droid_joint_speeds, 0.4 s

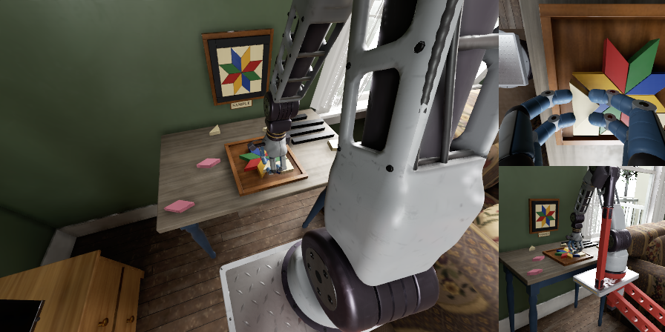R joints 5 20 136 0 23 -7, 671 -31 58, 1 0 -100, 100 2 1, 20, tips 19 -19 130, 18 17 131, -18 17 131, -18 -17 131. Torso joints 354. Camera 305 167 541, 62 -19 -76, -29 -96 0

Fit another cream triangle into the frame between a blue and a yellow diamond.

[0.01, -0.01, 0.05, -0.01, -0.04, 0.06, 0.96, 0.000, 0.000, 0.000, 0.000, 0.000, 0.000, 0.000, 0.000, 0.000, 0.000, 0.000, 0.000, 0.000]
